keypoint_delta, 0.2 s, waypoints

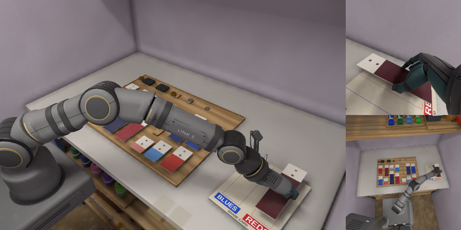R 267 590 413, 35 88 31, 69 -2 -72, 33, tips 11 8 104, 13 69 105, 5 38 52. Base. Camera 651, -2 62 79, 100 4 0

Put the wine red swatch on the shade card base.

R499504501511499489490500510t503517498i501483498m500500501 B500501500
